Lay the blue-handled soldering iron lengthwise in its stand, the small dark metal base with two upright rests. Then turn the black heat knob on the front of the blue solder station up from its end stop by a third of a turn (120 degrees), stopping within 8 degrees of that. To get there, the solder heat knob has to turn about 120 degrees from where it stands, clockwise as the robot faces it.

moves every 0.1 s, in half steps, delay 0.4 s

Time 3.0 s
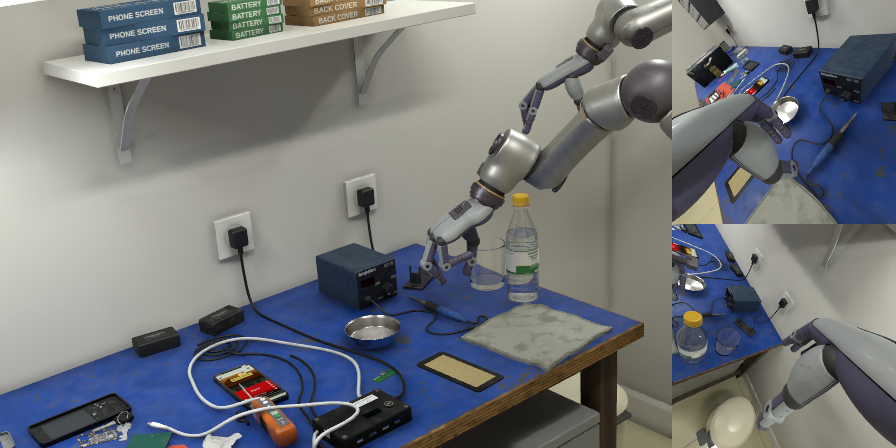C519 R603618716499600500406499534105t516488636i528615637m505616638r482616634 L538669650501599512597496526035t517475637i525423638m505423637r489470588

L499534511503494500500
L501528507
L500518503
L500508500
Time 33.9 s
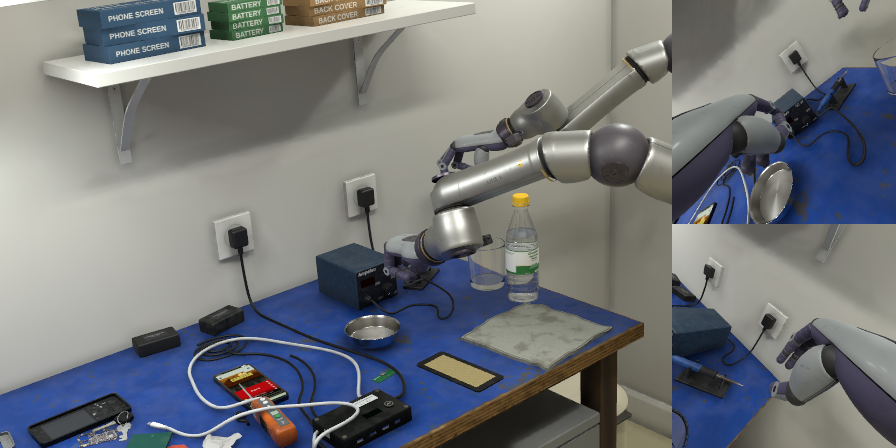C519 R551651730465593505419467548030t517528637i525575638m505575638r489531588 L515675654482593532548536420000t536414603i529376633m506473584r489475577

L497506505
hold
hold
L505510503500500503500
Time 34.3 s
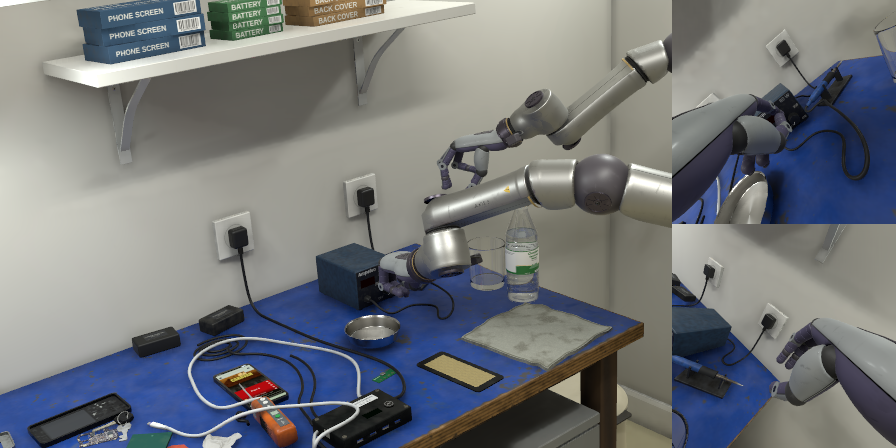C519 R551651730465593505419467548030t517528637i525575638m505575638r489531588 L512687664483593533546537419000t536414603i529376633m505473584r489475577

L507520505
L505522503
L503516500
L504510502i500499499
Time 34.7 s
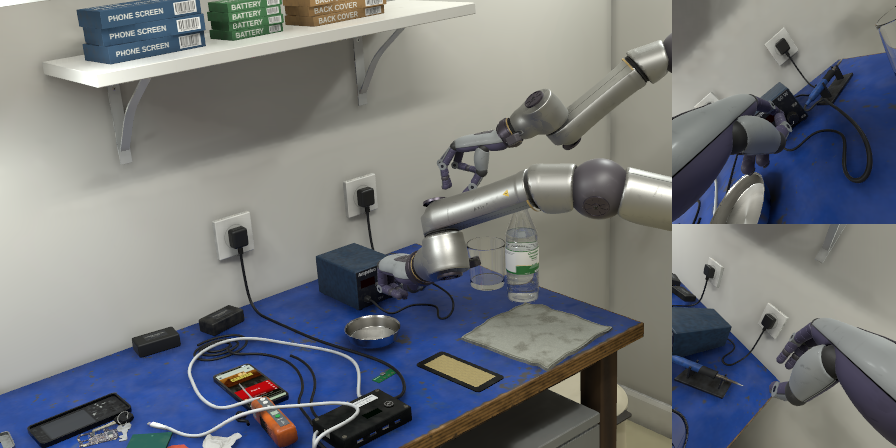C519 R551651730465593505419467548030t517528637i525575638m505575638r489531588 L512687664482593533546537419000t536414603i529376633m505473584r489475577

L510508505
L512506508i500501500
L515504511i500503501
L518506511
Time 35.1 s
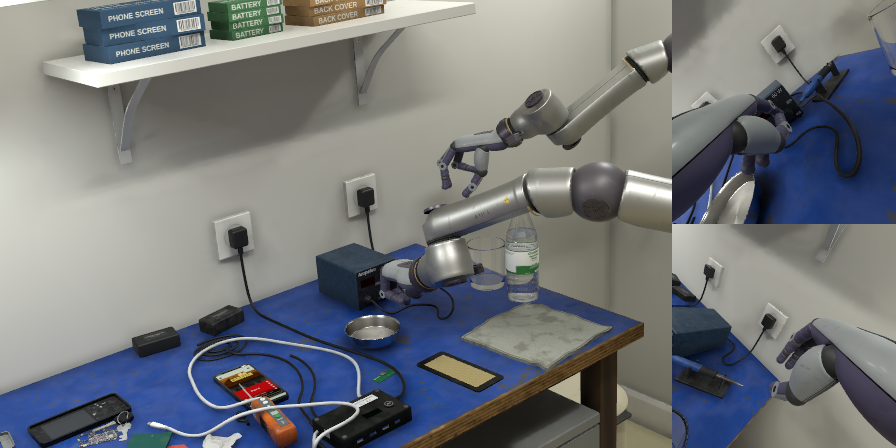C519 R551651730465593505419467548030t517528637i525575638m506575638r489531588 L513691665481593533546538419000t536414603i530375632m506473584r489475577

L518510511i500504502
L518514511i500504502
L514516509
L510514505i499506503
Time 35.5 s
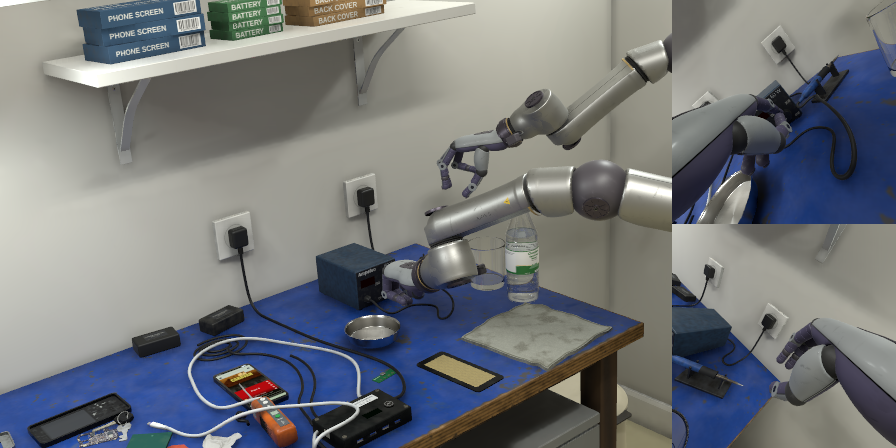C519 R551651730465593505419467548030t517528637i525575638m505575638r489531588 L514691666480592533546539420000t536414603i530373631m505473584r489475577

R500500500 L506508500
L501496502i499508503
L498486501i499508503
L493478495
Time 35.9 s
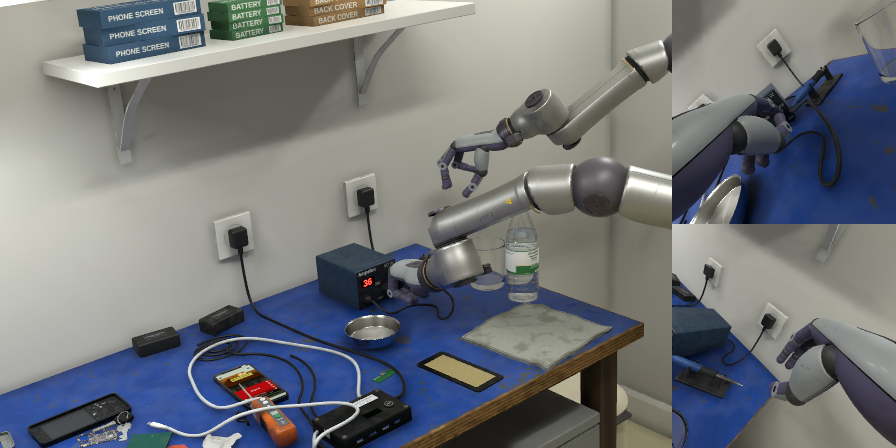C519 R551651730465593505419467548030t517528637i525575638m506575638r489531588 L517692668480592534546539420000t536414603i530372631m505473584r489475577

L486474491i500504502
L477480483500500500500
L472492480i500497499
L480500486i501495498
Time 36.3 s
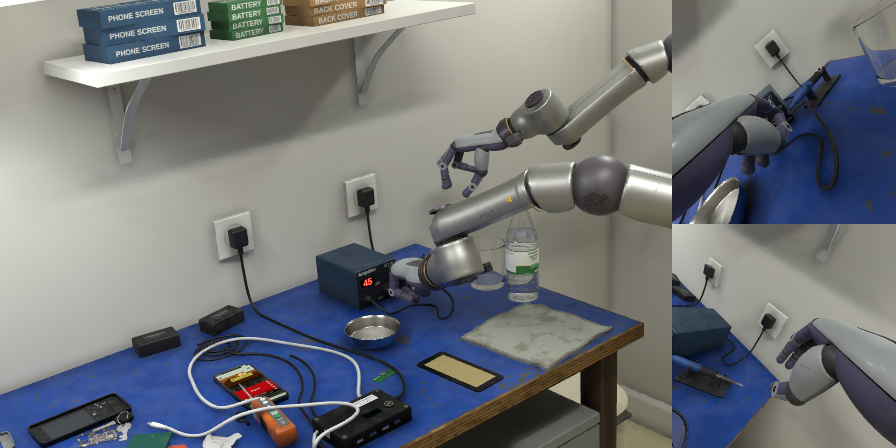C519 R551651730465593505419467548030t517528637i525575638m505575638r489531588 L517691668481592533545538419000t536414603i529378633m506473584r489475577

L493500495
hold
L500500500
L501502502
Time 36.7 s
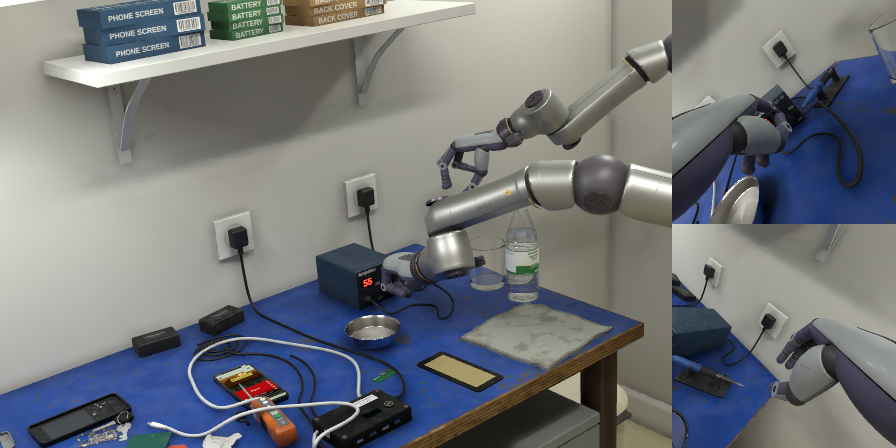C519 R551651730465593505419467548030t517528637i525575638m505575638r489531588 L512687664481593533545538419000t536414603i529380634m506473584r489475577

L505508506
L508516509
L508520506502500499500
L504518502
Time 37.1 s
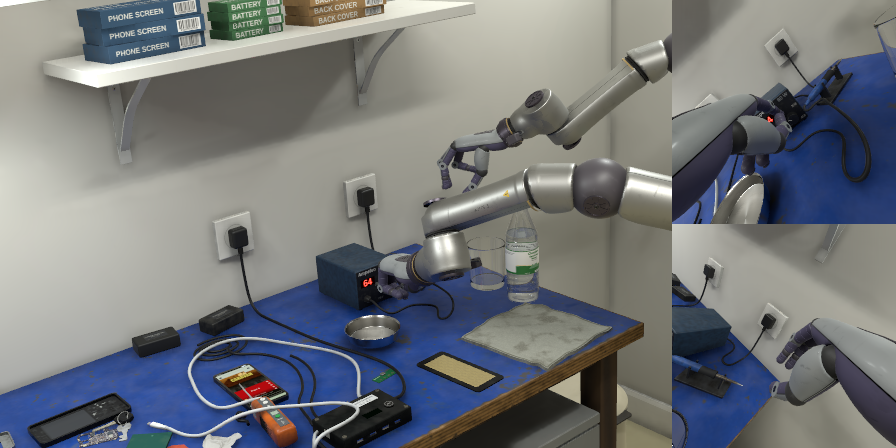C519 R551651730465593505419467548030t517528637i525575638m505575638r489531588 L512687664481593533545538419000t536414603i529376633m506473584r489475577

L502512499
L502510499
L504508502
L507506505i500503501
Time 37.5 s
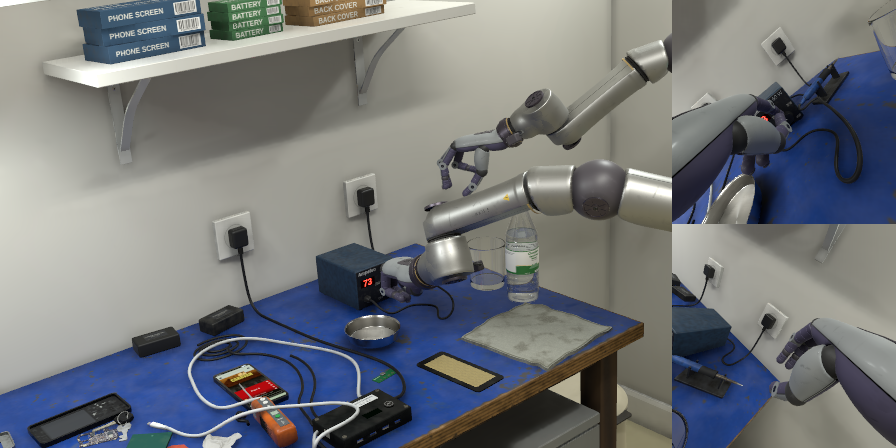C519 R551651730465593505419467548030t517528637i525575638m506575638r489531588 L513690666481592533545538419000t536414603i529376633m506473584r489475577

L511506506i500504502
L512506508
L514508509i500505502
L514510509
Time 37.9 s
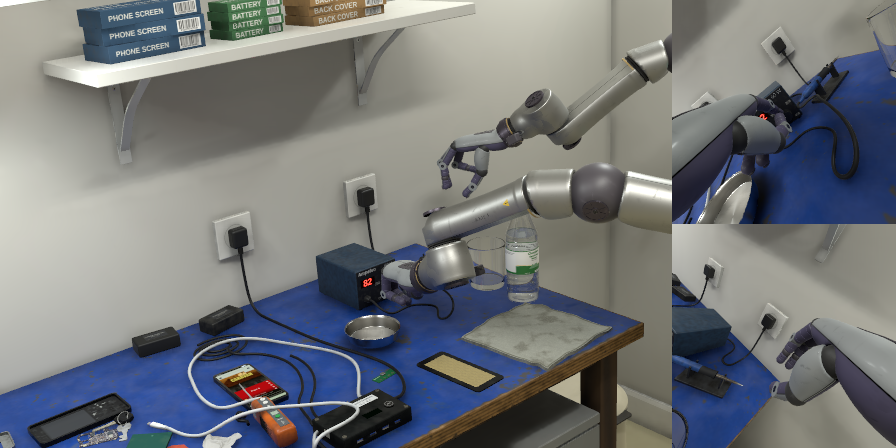C519 R551651730465593505419467548030t517528637i525575638m505575638r489531588 L513691665481592534546539420000t536414603i530373632m506473584r489475577

hold
Li499505502
Li499506503
hold
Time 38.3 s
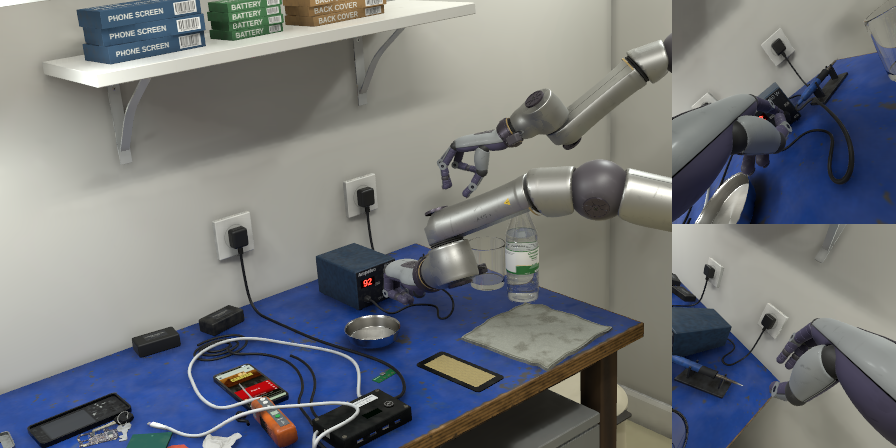C519 R551651730465593505419467548030t517528637i525575638m506575638r489531588 L515691666481592535546540421000t536414603i530374632m505473584r489475577

hold
Li499506503
hold
L501502502i499506502
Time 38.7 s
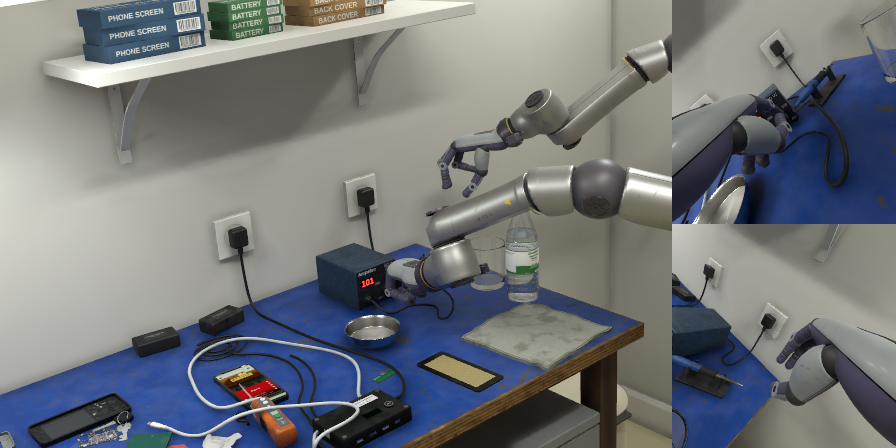C519 R551651730465593505419467548030t517528637i525575638m506575638r489531588 L516691667481592535546540420000t536414603i530374632m505473584r489475577

L501494502i500504501
L501486502i500504501
L503480497i500504501
L506472479i500499500
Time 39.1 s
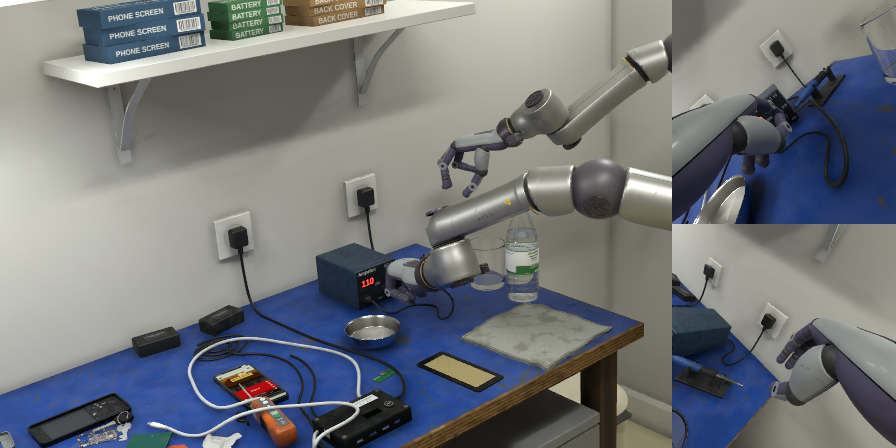C519 R551651730465593505419467548030t517528637i525575638m506575638r489531588 L516691667481592535545540420000t536414603i530375633m505473584r489475577

L506466458i500497499
L505460442
L507460441
L506474461
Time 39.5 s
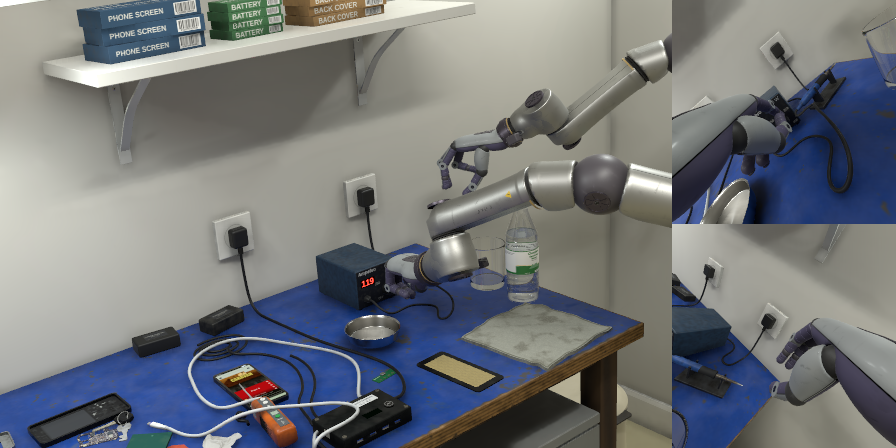C519 R551651730465593505419467548030t517528637i525575638m505575638r489531588 L516688667481592534545538420000t536414603i529379634m505473584r489475577

L501492486
hold
hold
hold
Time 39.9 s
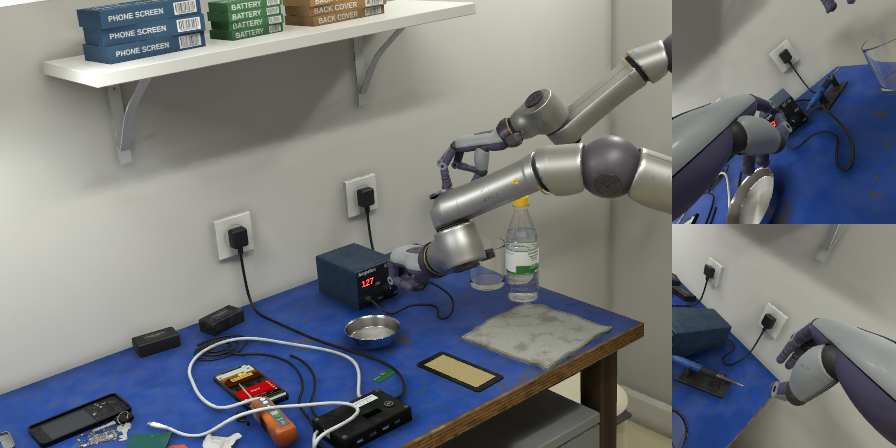C519 R551651730465593504419467548030t517528637i525575638m506575638r489531588 L517679655481592533546539420000t536414603i529376633m506473584r489475577

hold
hold
hold
hold
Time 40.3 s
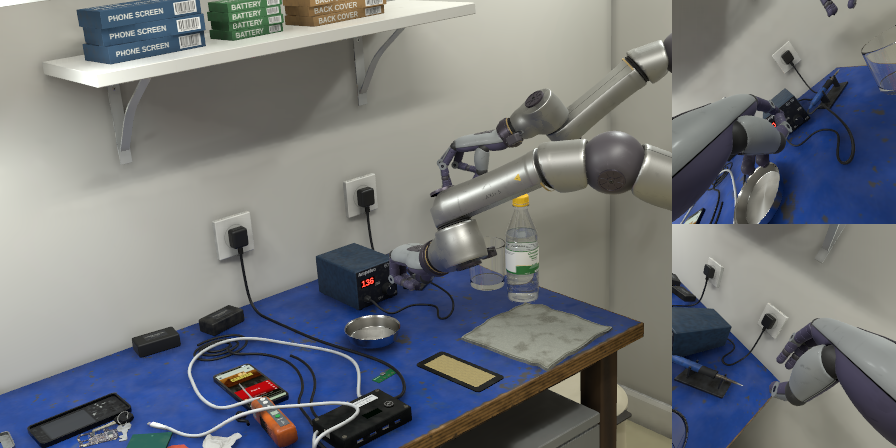C519 R551651730465593505419467548030t517528637i525575638m506575638r489531588 L517679655482592533546538420000t536414603i529376633m506473584r489475577

hold
hold
hold
hold
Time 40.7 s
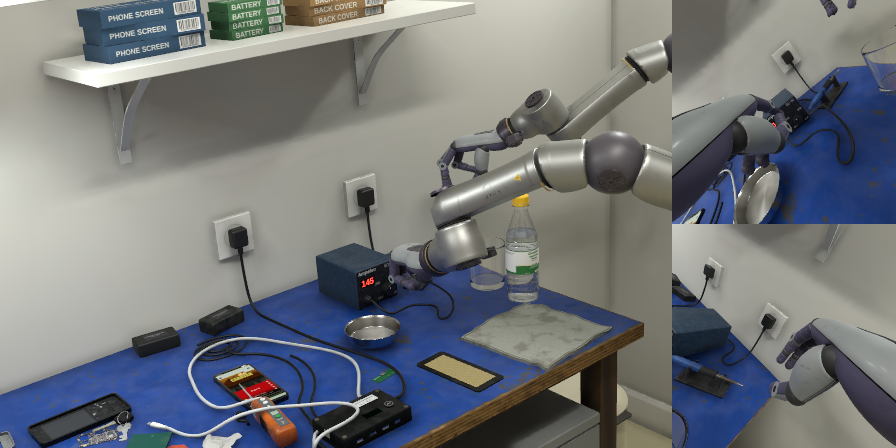C519 R551651730465593505419467548030t517528637i525575638m506575638r489531588 L517679655482592533546538420000t536414603i529376633m506473584r489475577

hold
hold
hold
hold
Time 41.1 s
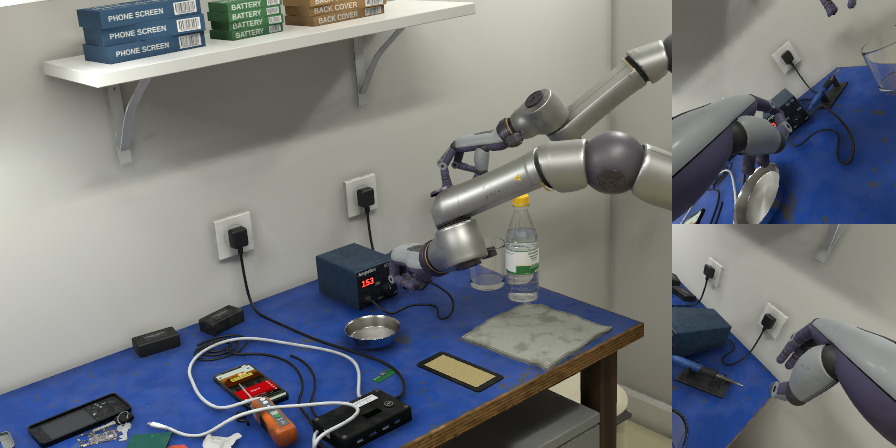C519 R551651730465593505419467548030t517528637i525575638m506575638r489531588 L517679655482592533546538420000t536414603i529376633m506473584r489475577

hold
hold
hold
hold
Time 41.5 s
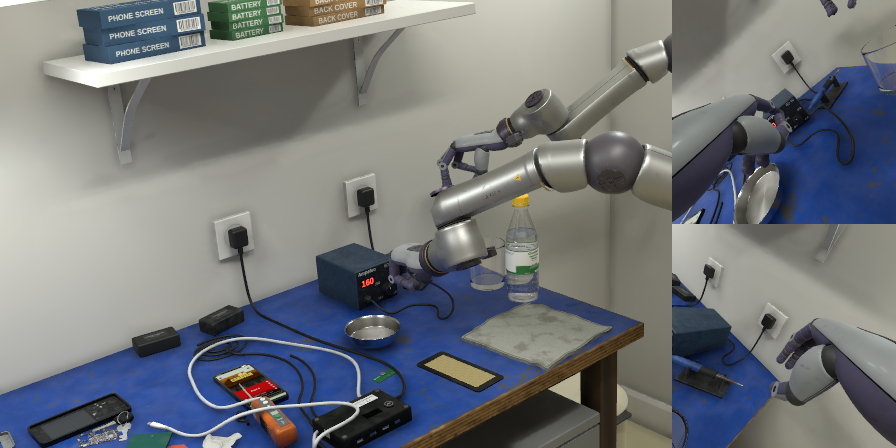C519 R551651730465593505419467548030t517528637i525575638m506575638r489531588 L517679655482592533546538420000t536414603i529376633m505473584r489475577

done
